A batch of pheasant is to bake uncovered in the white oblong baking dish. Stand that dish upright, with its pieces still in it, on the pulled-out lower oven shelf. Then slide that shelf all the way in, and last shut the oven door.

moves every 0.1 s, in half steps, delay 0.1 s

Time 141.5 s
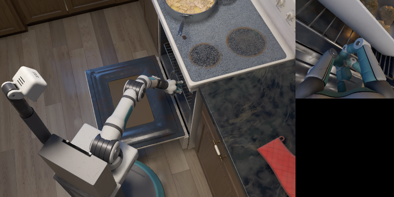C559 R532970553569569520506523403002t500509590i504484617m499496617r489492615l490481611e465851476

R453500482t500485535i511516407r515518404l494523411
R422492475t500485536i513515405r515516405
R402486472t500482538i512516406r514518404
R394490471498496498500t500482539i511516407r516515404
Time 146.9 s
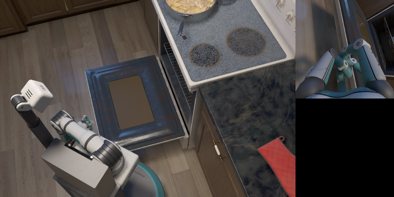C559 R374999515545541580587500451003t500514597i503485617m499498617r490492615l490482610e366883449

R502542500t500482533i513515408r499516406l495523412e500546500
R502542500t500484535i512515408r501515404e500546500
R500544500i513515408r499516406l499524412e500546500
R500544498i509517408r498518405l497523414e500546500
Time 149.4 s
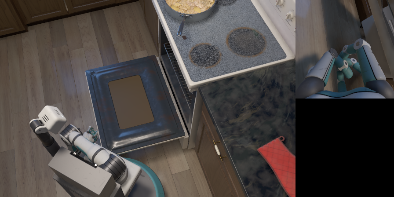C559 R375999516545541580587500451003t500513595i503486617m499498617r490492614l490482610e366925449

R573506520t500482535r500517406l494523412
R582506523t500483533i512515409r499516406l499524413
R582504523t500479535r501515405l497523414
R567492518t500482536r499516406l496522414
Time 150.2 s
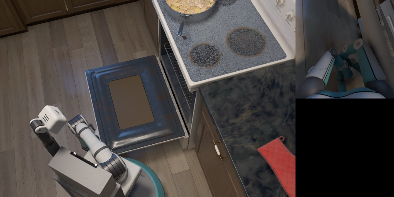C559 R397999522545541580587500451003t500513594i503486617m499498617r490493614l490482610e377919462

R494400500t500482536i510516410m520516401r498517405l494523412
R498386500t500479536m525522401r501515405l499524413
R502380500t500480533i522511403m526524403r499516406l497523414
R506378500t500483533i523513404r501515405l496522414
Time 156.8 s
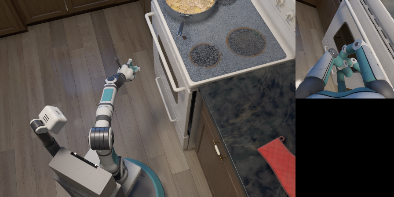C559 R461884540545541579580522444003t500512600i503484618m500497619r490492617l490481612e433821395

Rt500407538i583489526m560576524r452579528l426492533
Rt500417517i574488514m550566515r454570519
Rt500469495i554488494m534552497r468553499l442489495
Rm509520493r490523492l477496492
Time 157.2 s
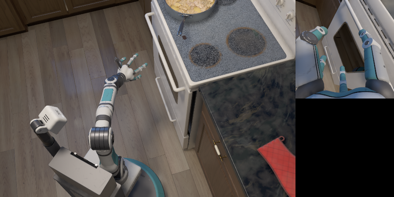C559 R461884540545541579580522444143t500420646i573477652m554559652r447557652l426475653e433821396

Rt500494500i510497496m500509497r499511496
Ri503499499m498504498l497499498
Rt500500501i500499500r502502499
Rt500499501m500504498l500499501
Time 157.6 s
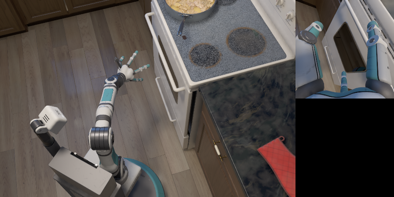C559 R461884540545541579580522444158t500411645i588473647m555570649r444572647l412473647e433821395

hold
Rm502505497r501501500
Rl502500500
Rm502504497r501500500
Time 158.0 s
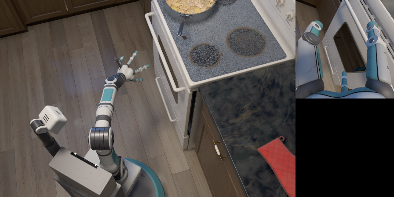C559 R461884540545541579580522444158t500410646i587473648m552570650r445573647l413472648e433821395

Rt500500501m502504497
Ri499499499m502504496l496499497
Rr501500500
Rm501502497l498499497
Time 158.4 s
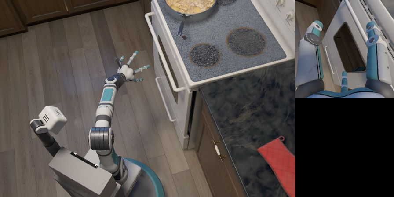C559 R461884540545541579580522444158t500409646i586473648m552571649r446572647l416473649e433821395

hold
hold
hold
hold
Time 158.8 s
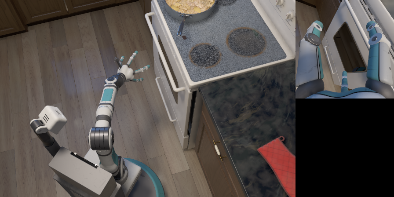C559 R461884540545541579580522444158t500410647i586472647m553573646r447572647l415472647e433821395

hold
hold
hold
hold
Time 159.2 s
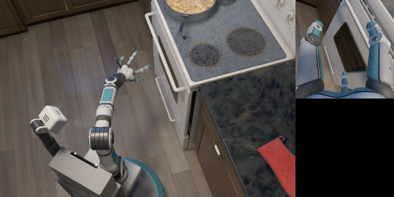C559 R461884540545541579580522444158t500410647i586472647m553573646r447572647l415472647e433821395

done
